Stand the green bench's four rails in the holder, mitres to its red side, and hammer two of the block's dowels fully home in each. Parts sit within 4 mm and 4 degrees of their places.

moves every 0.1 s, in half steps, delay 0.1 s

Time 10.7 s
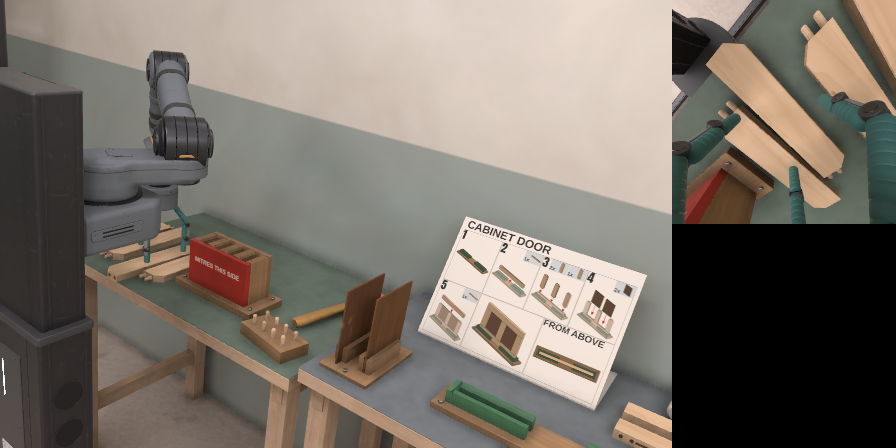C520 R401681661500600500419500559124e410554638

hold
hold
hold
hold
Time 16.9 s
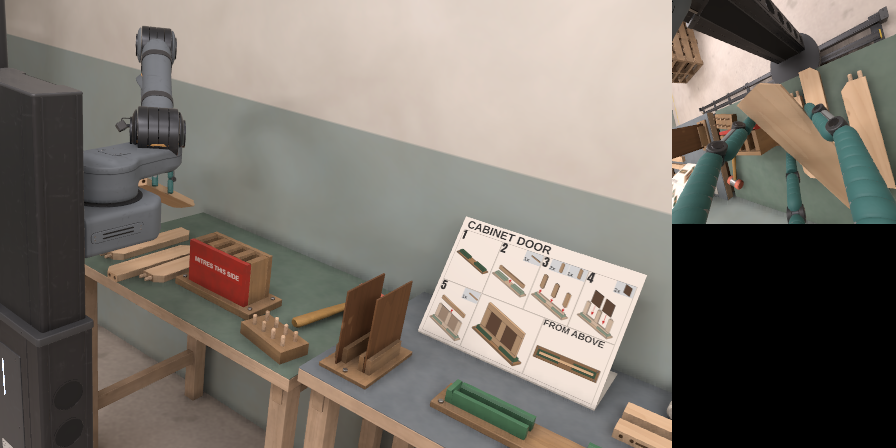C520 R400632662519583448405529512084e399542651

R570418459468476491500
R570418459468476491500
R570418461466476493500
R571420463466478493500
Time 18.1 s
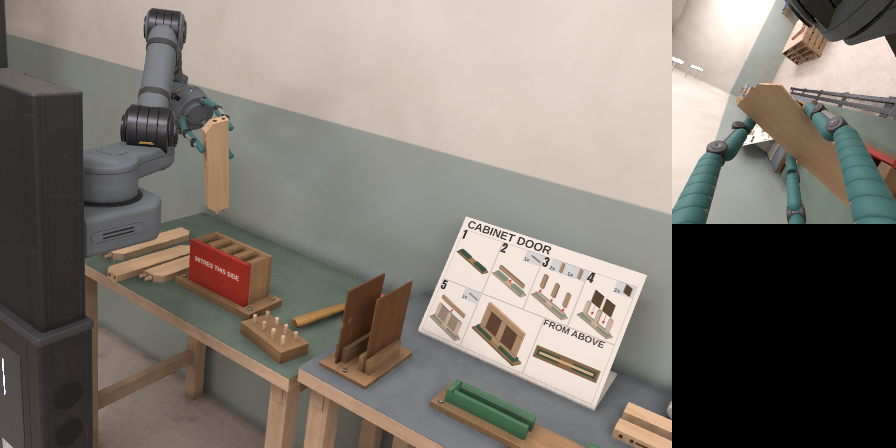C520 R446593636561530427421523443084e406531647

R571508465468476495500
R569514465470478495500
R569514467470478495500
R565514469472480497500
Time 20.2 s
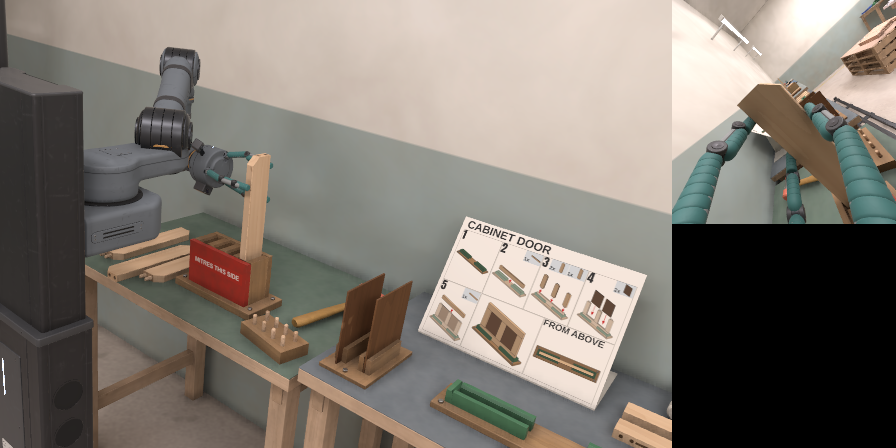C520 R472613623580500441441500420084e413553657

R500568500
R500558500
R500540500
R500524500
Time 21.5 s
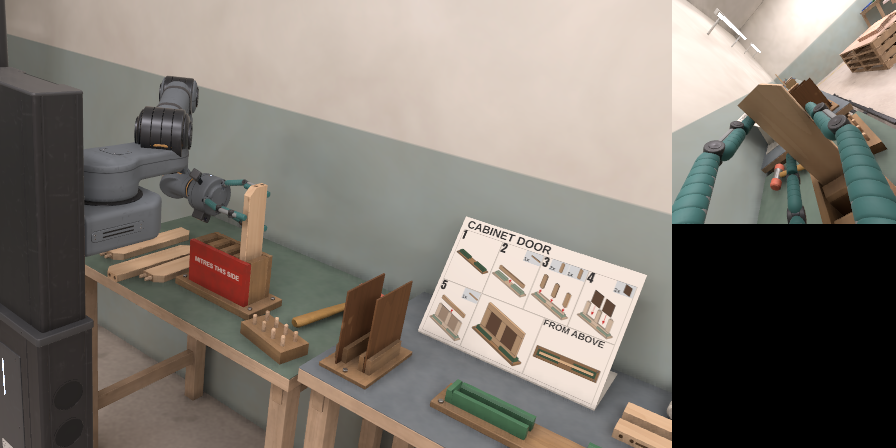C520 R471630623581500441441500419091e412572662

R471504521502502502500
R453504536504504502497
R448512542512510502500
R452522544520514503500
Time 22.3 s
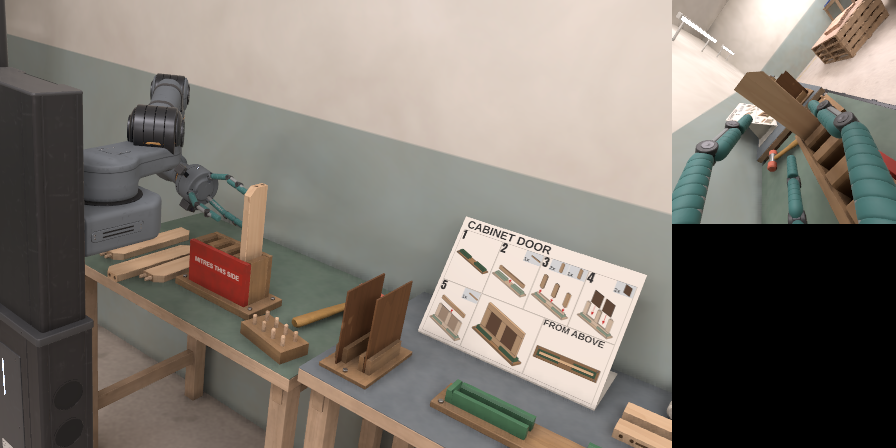C520 R456637637571516432430513430097e406571664

R460534546532522507500
R460534546532522507500
R460534544532522505500
R460534546532522505500
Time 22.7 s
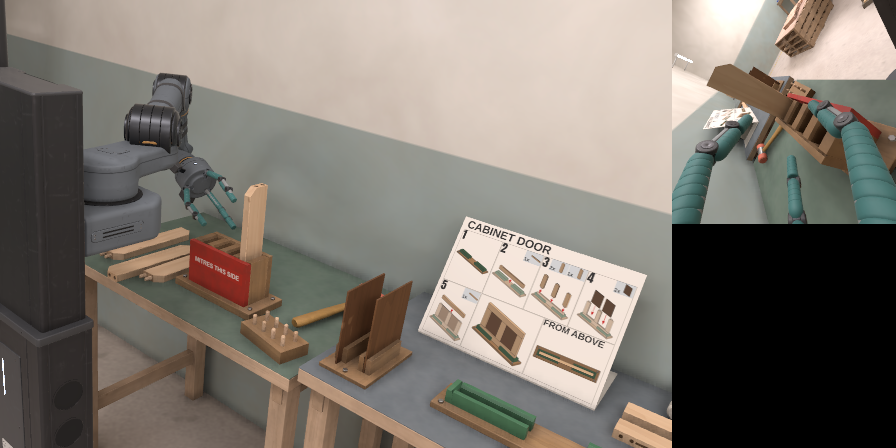C520 R446644647558536427419524447097e407571665

R460536546532522507500
R458534546530522507500
R460534548532522507500
R460534550532522507500
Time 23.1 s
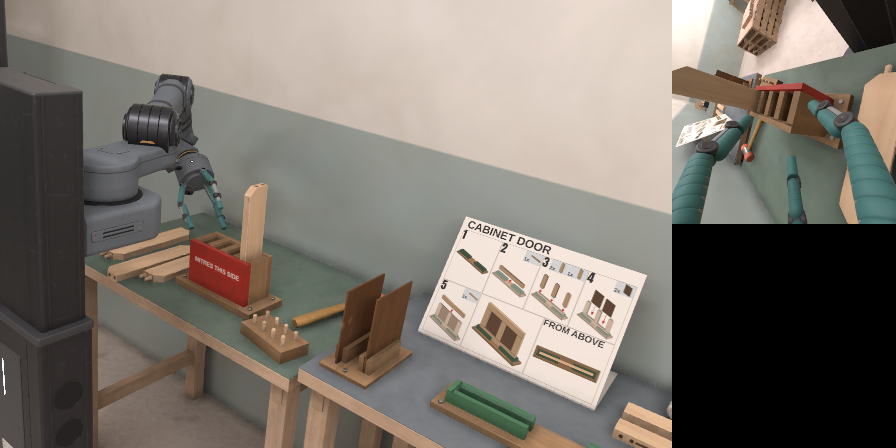C520 R437651657544555429410531469097e408572666

R460534548532524507500
R458534548532524505500
R458532550532522505500
R460532550532522507500
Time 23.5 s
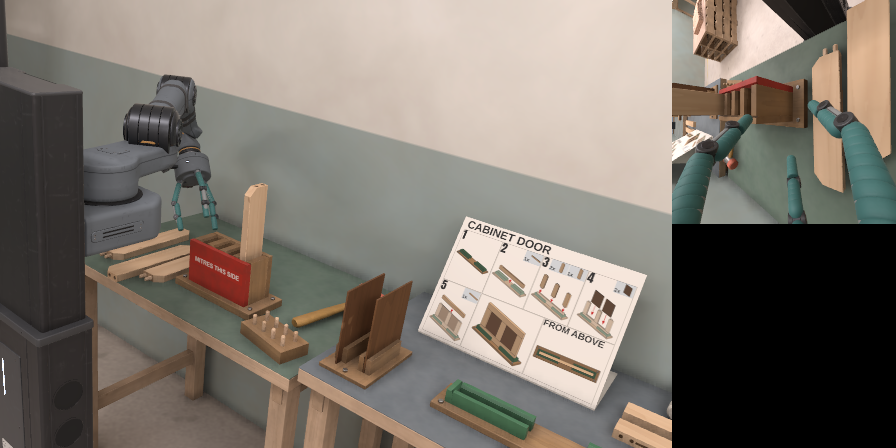C520 R428659668530573438406532493097e409572665

R460532550532522507500e515496483
R460532550534522507500e515496481
R460534548534522507500e511492484
R460532550532524507500
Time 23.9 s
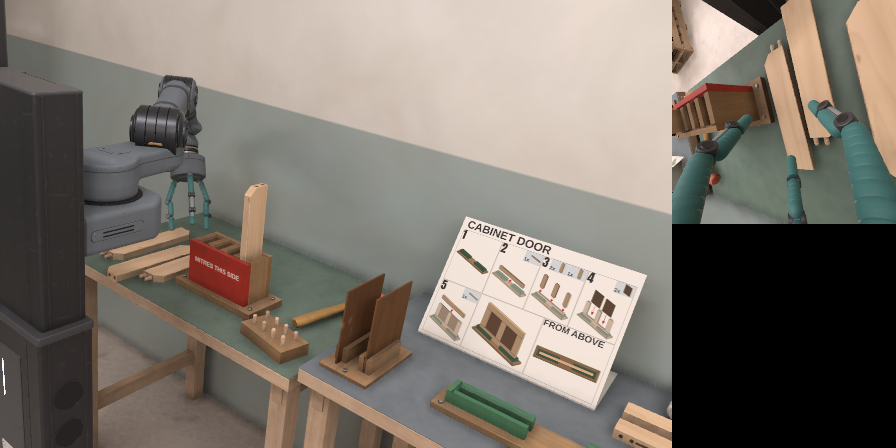C520 R419665679518587453405528516097e411571663

R460532550532522507500
R460534550532522507500
R460532550532522507500
R462532550532524507500
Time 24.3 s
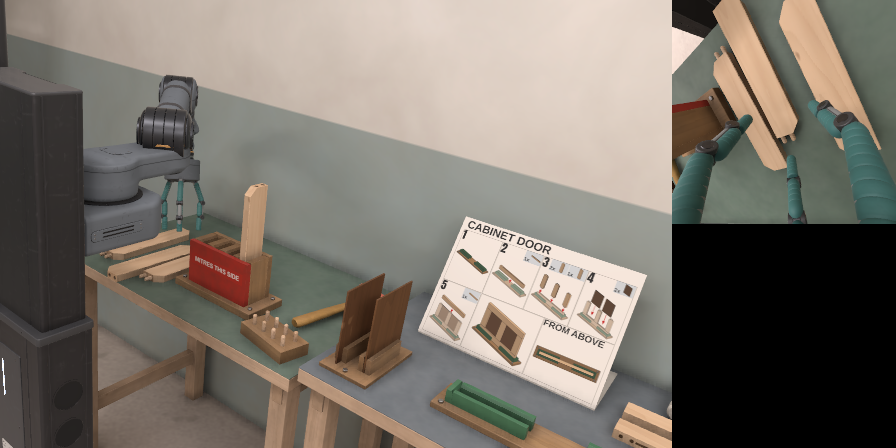C520 R410672690508596473409518537097e412571660

R464530547532522507500
R466528543530520507500
R473520533522514505500
R483514521514510503500
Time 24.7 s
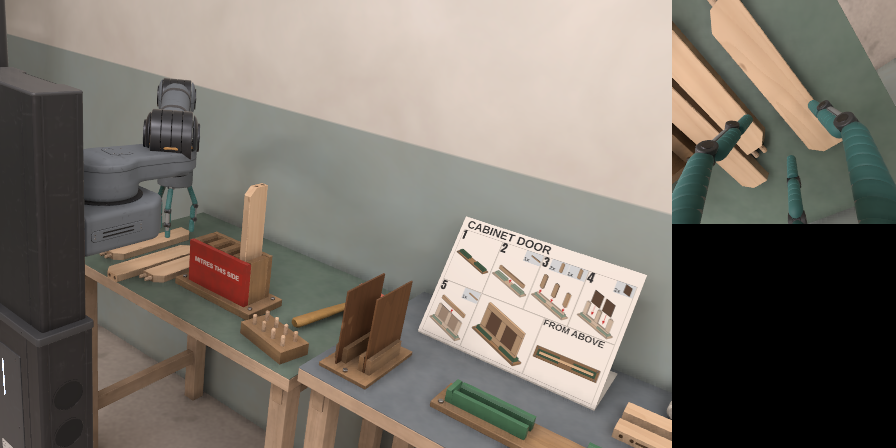C520 R402679700501600495416503554097e412573656

R492508508508504502500
hold
hold
R502500500
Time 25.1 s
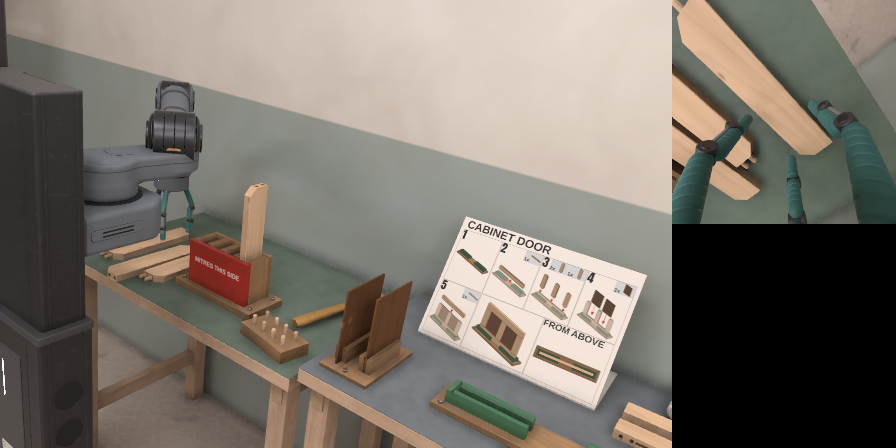C520 R400680703499600502418498558097e411573655

R500500500500500500500
hold
R500500500
hold
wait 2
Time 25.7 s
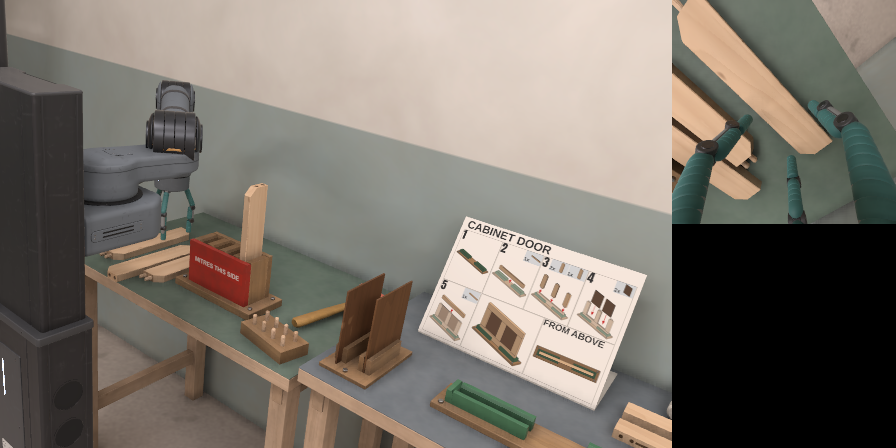C520 R400680703499600502418498558097e411573655

R500502500
R502504500
R504508500500500498500
R504510502
R502510502
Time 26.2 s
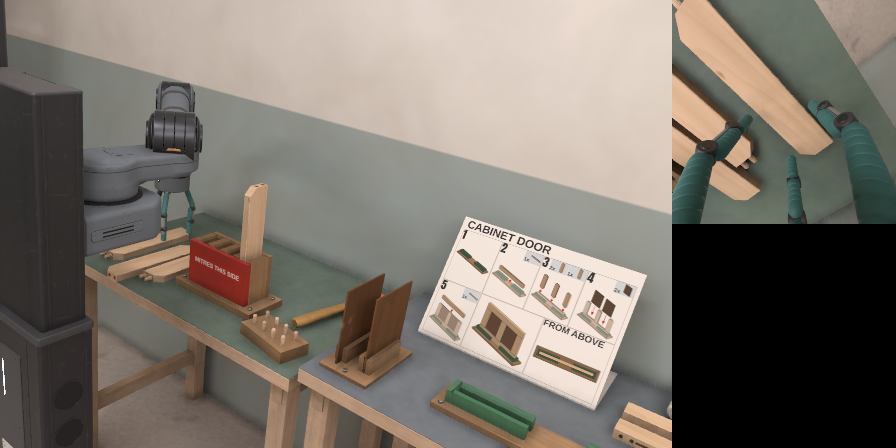C520 R400681703500600502418499558097e411574655

R504510500498500500500
R502510500
R500512500
R498512500
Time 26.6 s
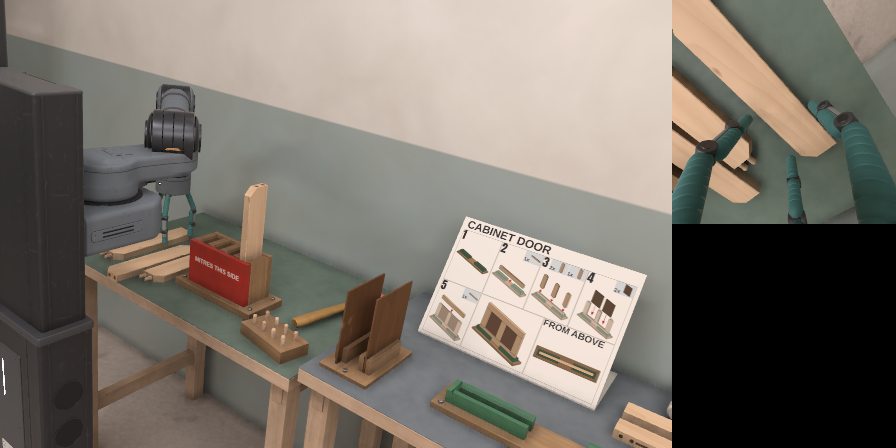C520 R401684703500600501418500557097e411576656

R500510500
R502510500
R502510500
R500510500
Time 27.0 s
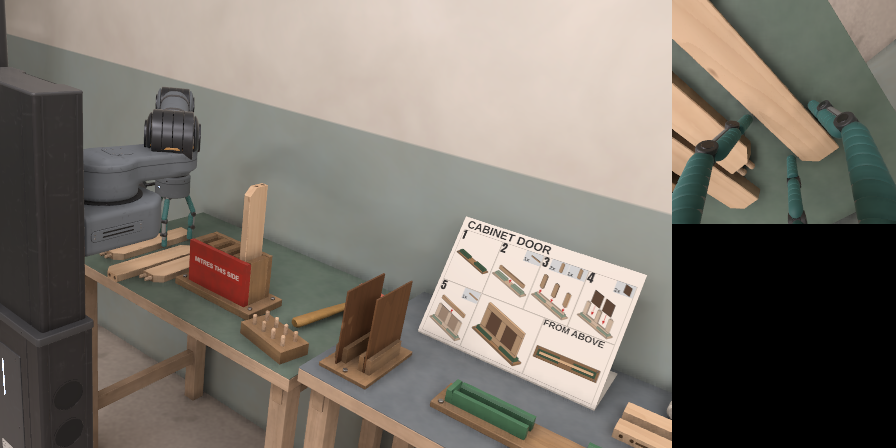C520 R401686703500600501418500557097e411578656

R498508500
R498506502500500498463
hold
R498502500
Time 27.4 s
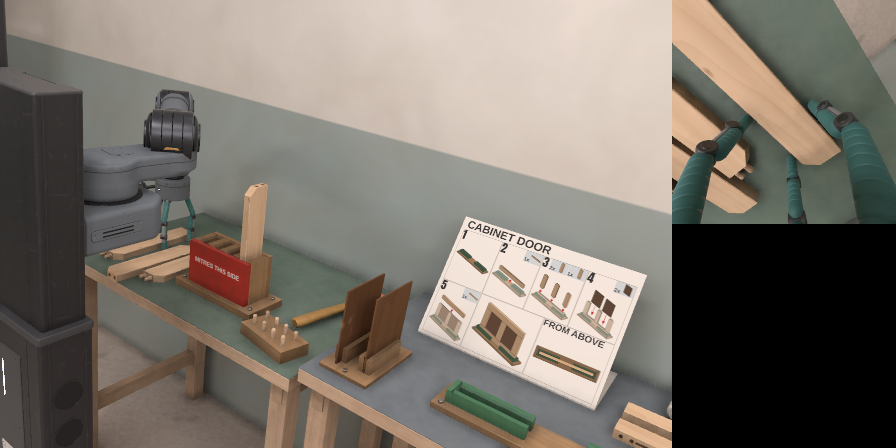C520 R401688704501600501418500558095e410580657

R498500500
hold
hold
hold
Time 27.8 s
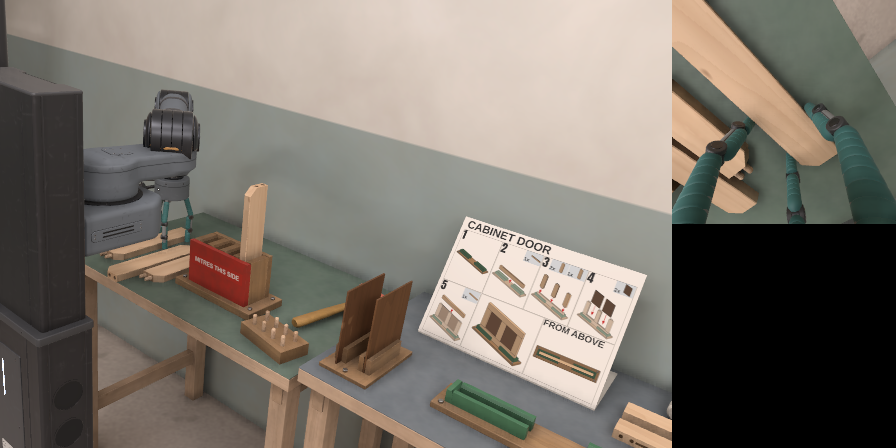C520 R400688704501600501418500558084e410580657

hold
R500488500
R500474500
R504450494500502498500
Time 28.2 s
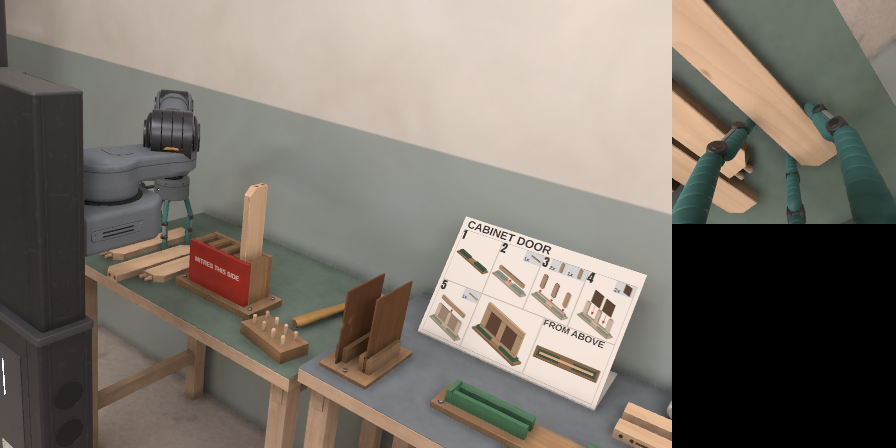C520 R400687704501600501418500558084e410579657

R511432486502506494500
R527420469501512486500e505432464
R540420450501516478500
R548420440503520472500
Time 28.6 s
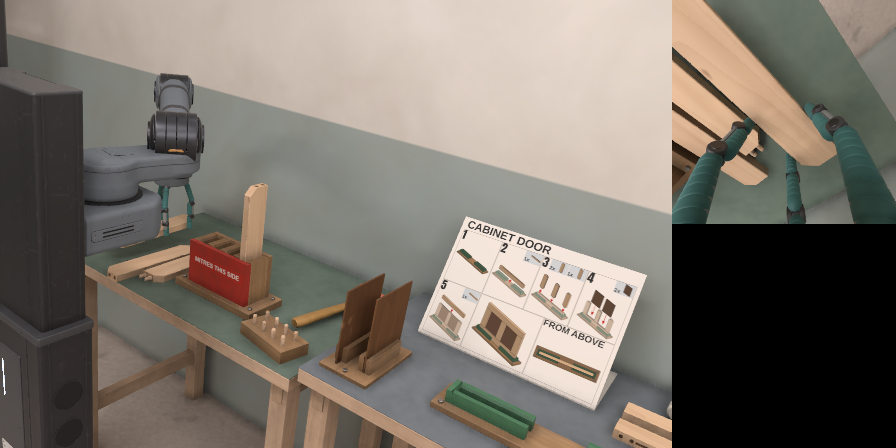C520 R403674700507600503421504561084e411567651

R550420438503522468500
R551418436503524468500
R551418436503524468500
R552418438501522470500
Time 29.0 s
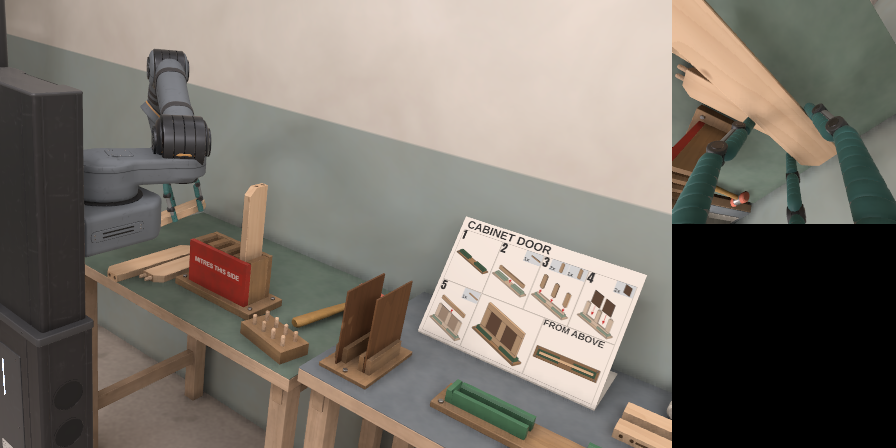C520 R414656687529596504434517573084e409552639

R552418438501522468500
R549420436503524468500
R549418436505524468500
R549418436503524468500
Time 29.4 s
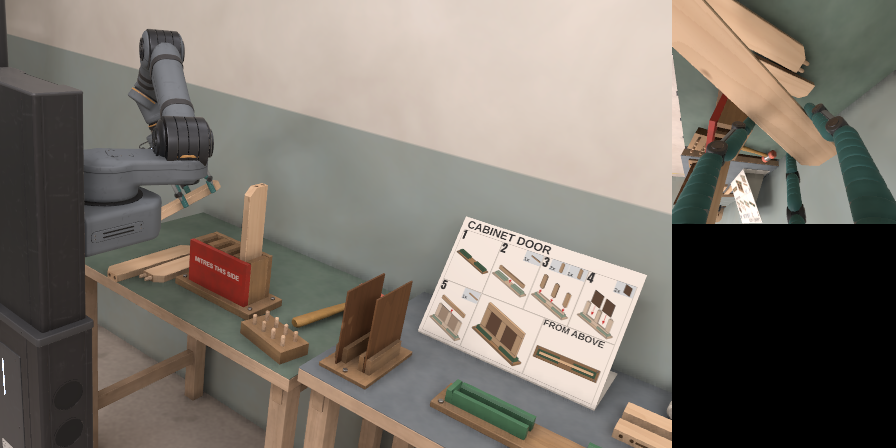C520 R424639673550587500453527584084e408540630

R549416436503524468500
R549416436503524468500
R549416436503524468500
R546424438503524468500
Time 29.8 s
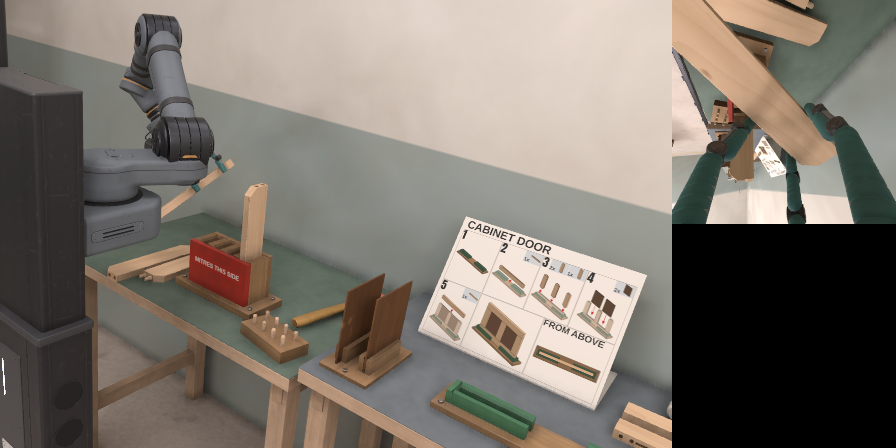C520 R435621659568573493475532591084e408532623

R542430440505524468500
R540438444505524468500
R536446449503524468500
R534454455503524468500e496510510
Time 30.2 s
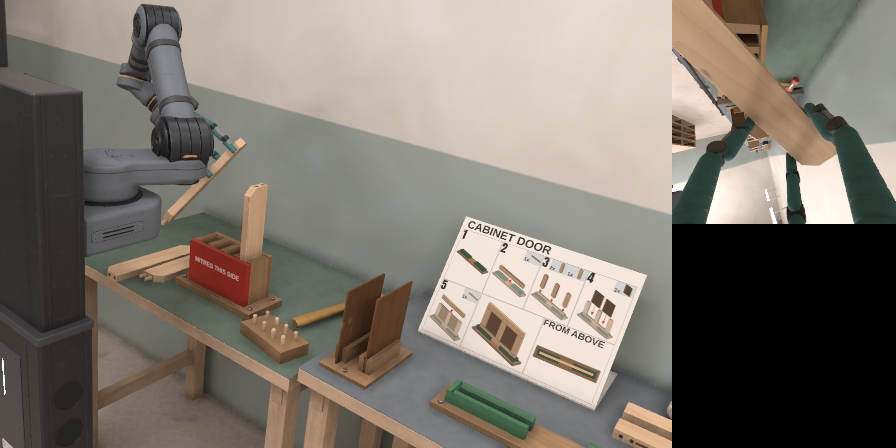C520 R445606646581556483498531595084e409528619

R530464459503524468500e497520516
R526474461505524468500
R523484465505522468500
R519492471505522468500
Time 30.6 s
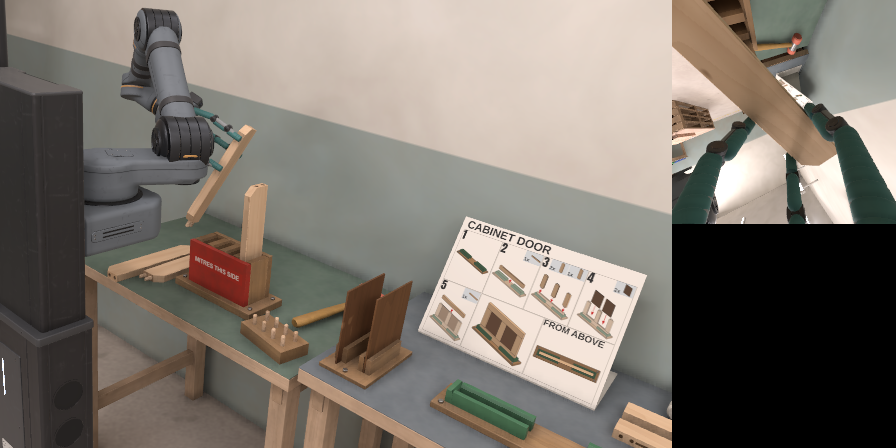C520 R452597636588537469523526594084e408531622

R517498473505522470500
R515504475505522472500
R515508477505522470500
R513508477503520472500
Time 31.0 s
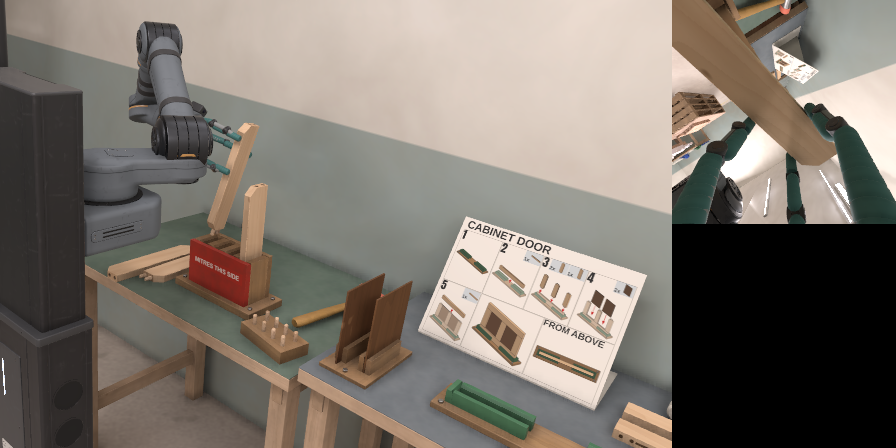C520 R456597630587517454544514589084e407539630

R511506480503518474500
R507504486503514482500
R506502490504510488500
hold
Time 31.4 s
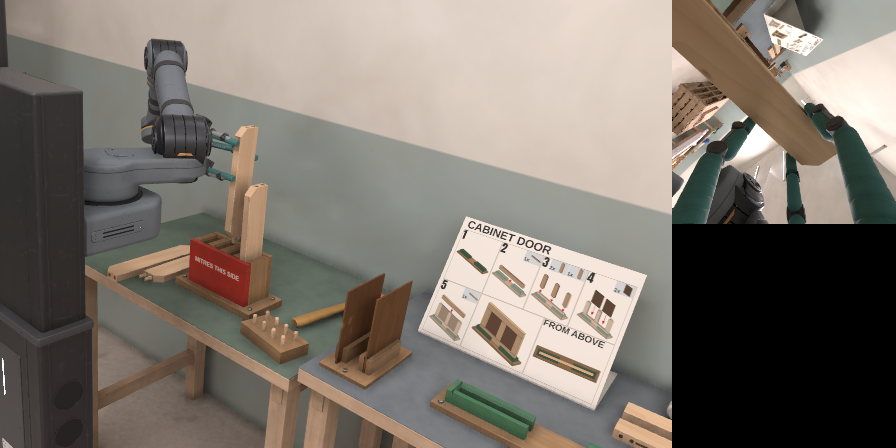C520 R458599626582502443557502582084e409548639

R500500498
hold
hold
hold
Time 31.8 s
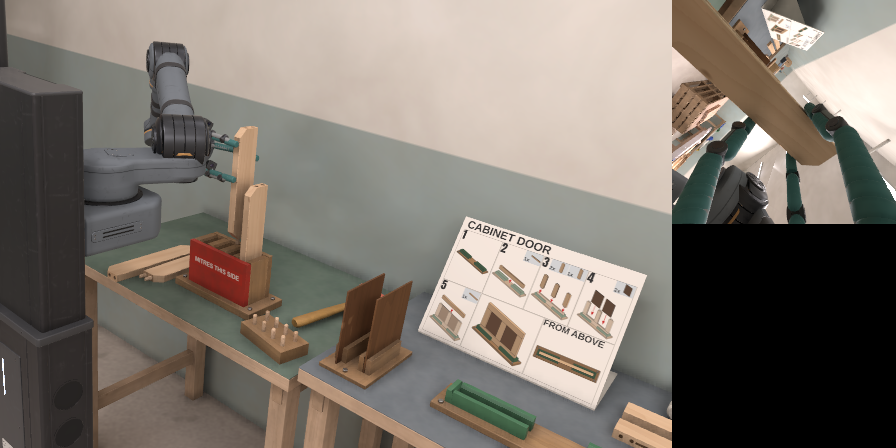C520 R458599625581500441559500581084e410549639

R502506498
R502512496
R502520496500502498500
R500528498
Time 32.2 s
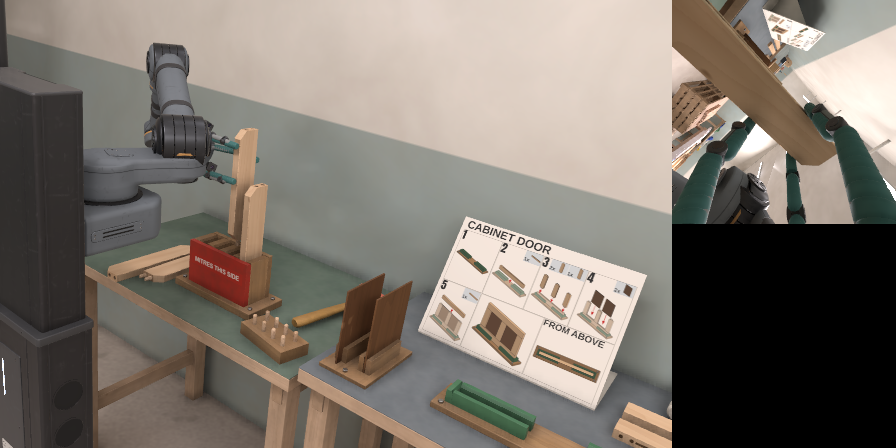C520 R459600625581500441559500581084e410550639

R500534498
R500538498
R500546498
R500556500
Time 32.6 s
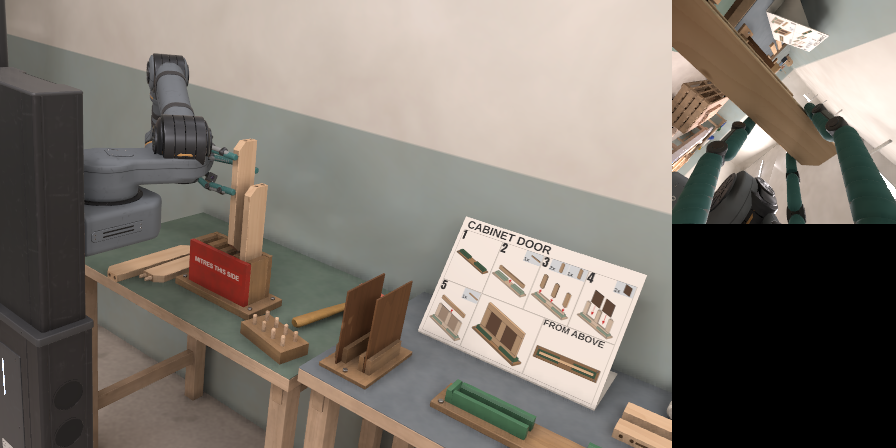C520 R459607624580499441559500580084e409557641

R502564500
R502568500
R500564498
R500554498
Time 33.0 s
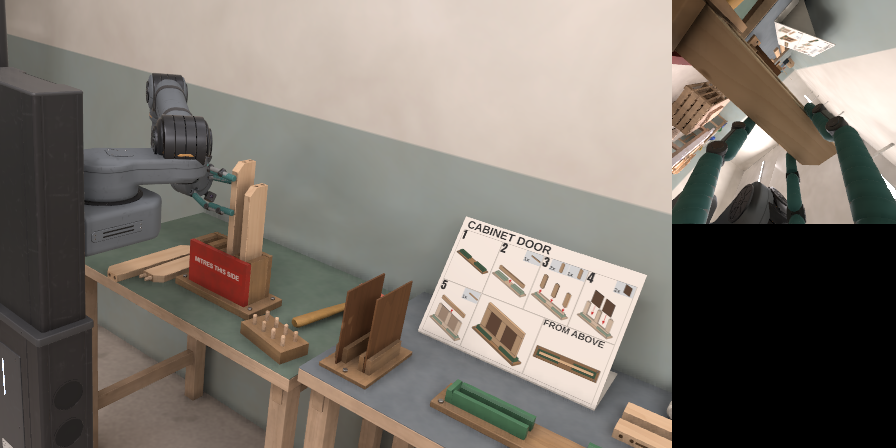C520 R459621624580499440560500580084e408570644

R500538498
R500522500
R500512500
R500508500
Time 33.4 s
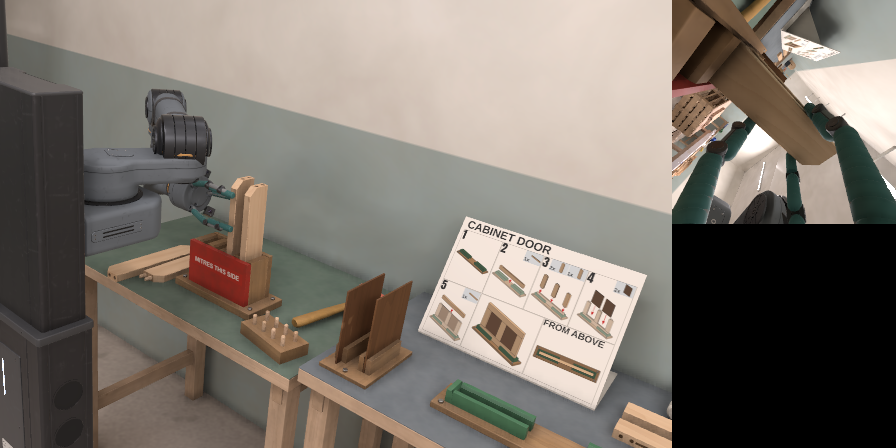C520 R459630624580499441559500580084e408578645

R500502500500500502500
hold
hold
hold
hold
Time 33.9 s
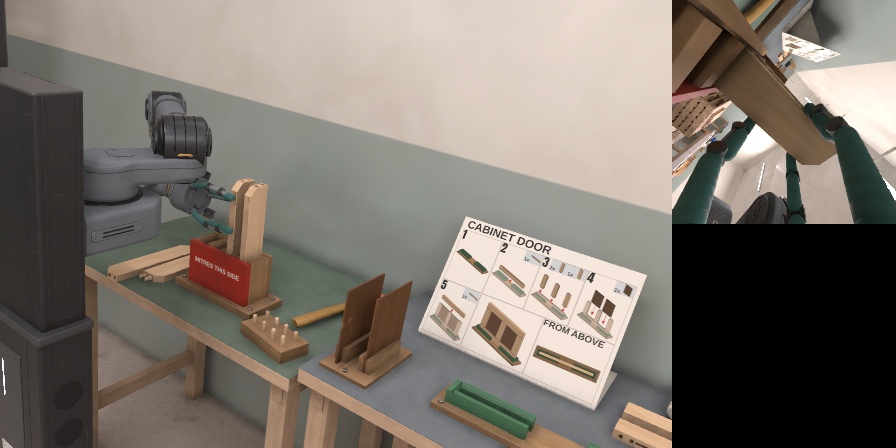C520 R459631624581500441559500581084e408579645

R498498502502500500500
R498498502502500498516
hold
R498500504
R488500510
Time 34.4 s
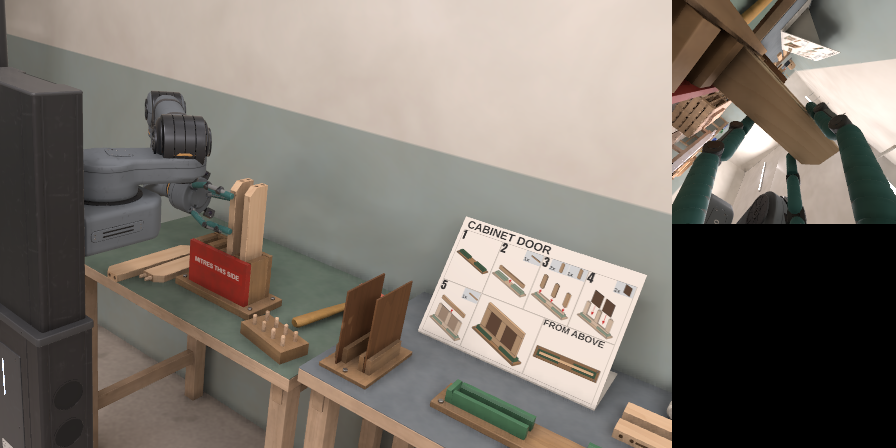C520 R459631624580499441559499580092e408579645

R477502517
R459506524498496502497
R445512526498494506500
R437522517499488516500
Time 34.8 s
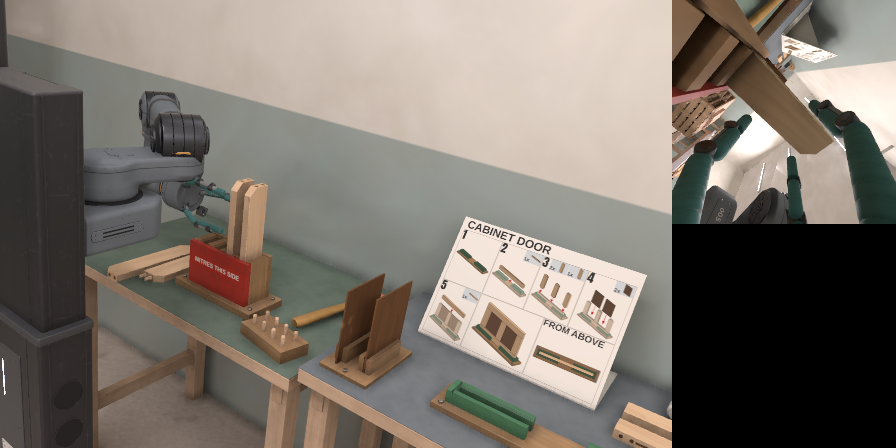C520 R452632629582500442558500582097e403580647

R434532505497484524500
R432538499495480528500
R432540499495478530500e448488450
R432540499495478532500e456488446
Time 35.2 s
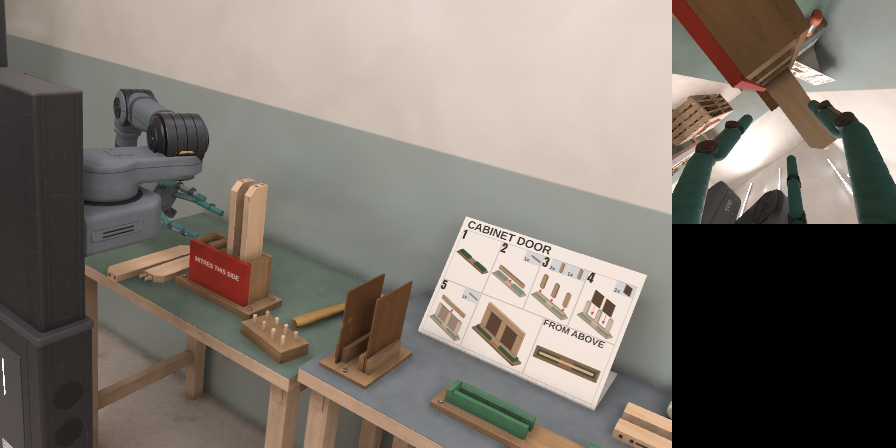C520 R437639630587514454545512588097e391579642

R436538497495480532500
R440538496495480532500
R444538498495480532500
R448536500495480530500
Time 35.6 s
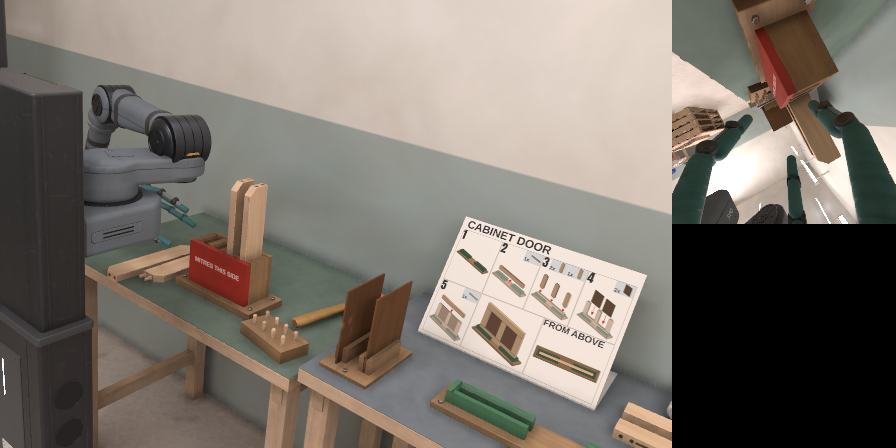C520 R423648630589533468525524594097e382576631

R452534500495480530500
R456532500495480532500
R462530500495480532500
R464530499495480532500
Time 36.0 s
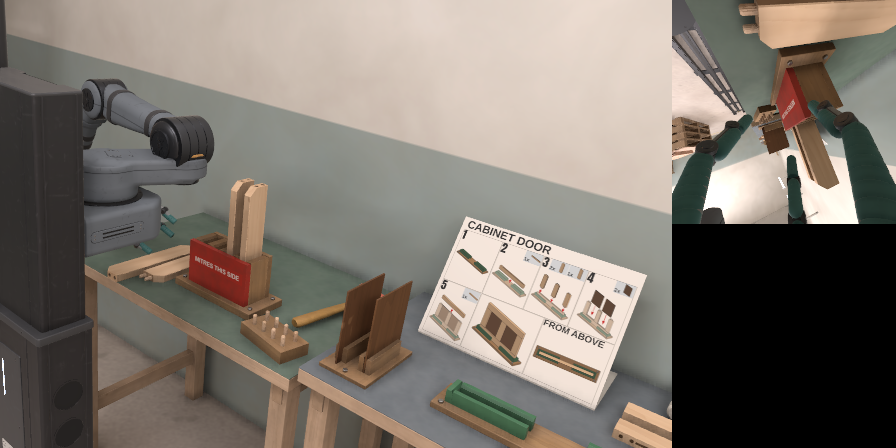C520 R412655630583553480503531595097e379572622

R466528499495478532500
R468528499495478530500e507460474
R468528499495480530500e503454486
R468528501493480532500e510454490
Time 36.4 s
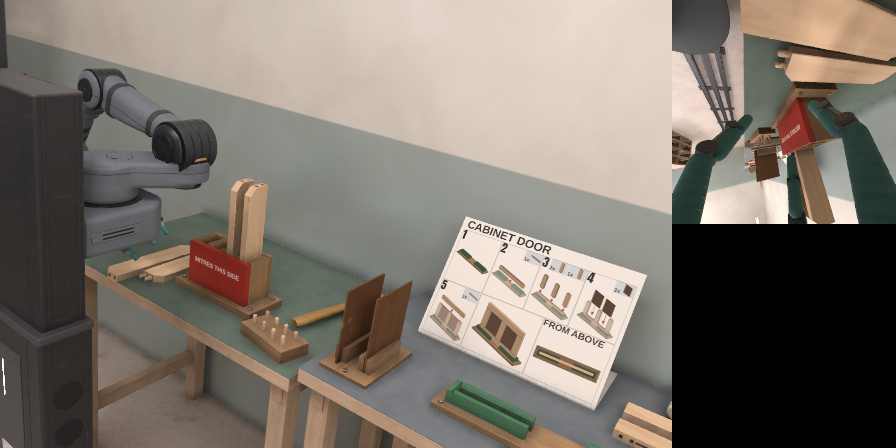C520 R405662629571570492479532592097e380565615

R466528501493478532500e510460490
R468526499495480530500e510466492
R466526501495480532500e512462498
R466528501495478532500e508470502
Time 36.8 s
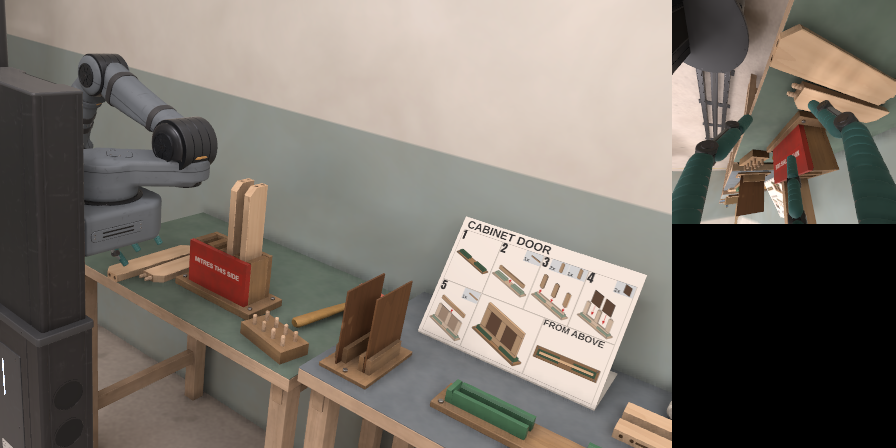C520 R397668630554584499457529586097e382556612

R466528499493478532500e510474506
R464526497493478532500e514478505
R464526499495478532500e520484501
R466526499495478532500
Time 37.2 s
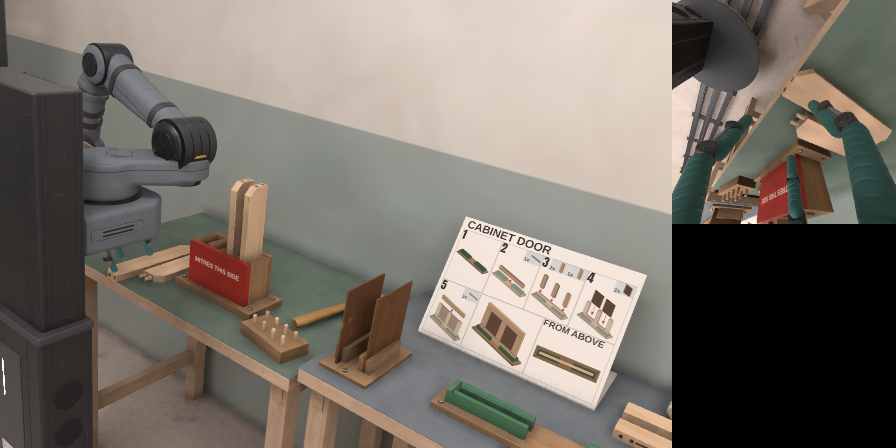C520 R389674629532595502437519576097e384551613

R466526499493478530500
R466526497493480530500
R468524497495482528500
R478516499497486522500
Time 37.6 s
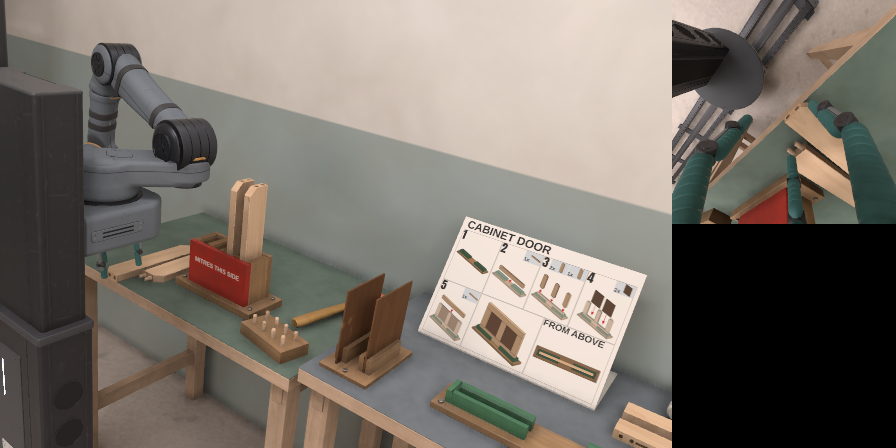C520 R382680629510599502423506564097e388550614

R486510501497492514500
R494504502498496506500
hold
R500500498
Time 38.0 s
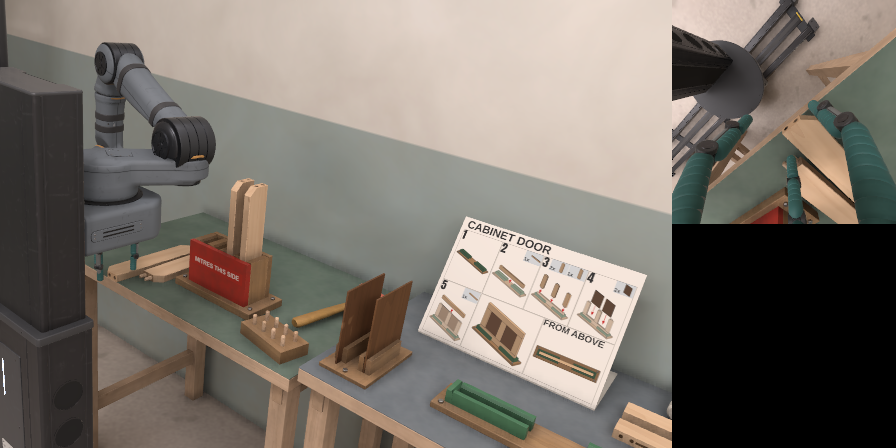C520 R379681629501600501419500559097e388550619

hold
hold
hold
hold
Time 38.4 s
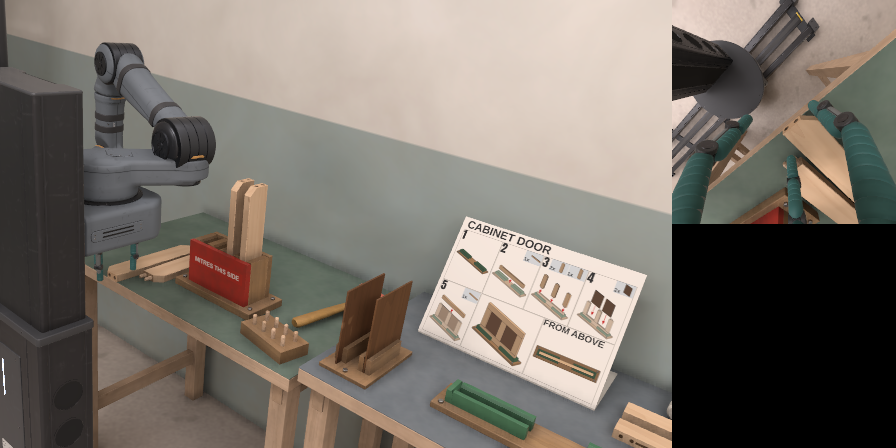C520 R379681629501600501419500559097e388550619

hold
R498502500500500502500
R496506500
R496508498
R496508498500500502500
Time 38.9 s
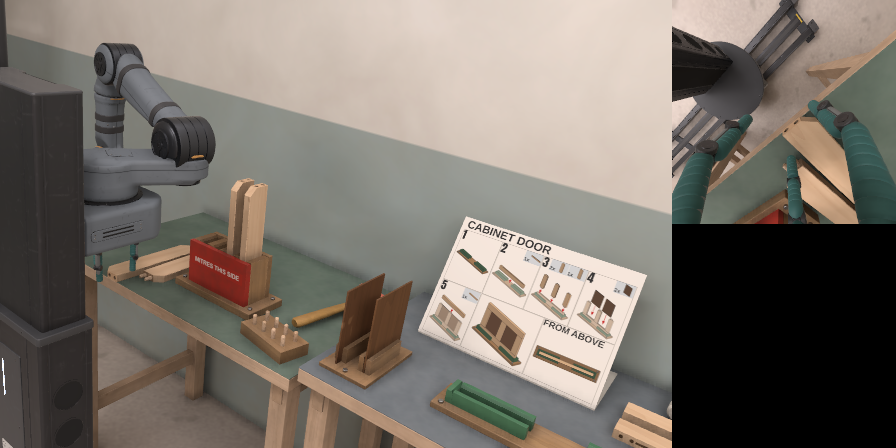C520 R379682629500600501419500559097e387551620

R496510498
R498512500
R498510500
R500510500
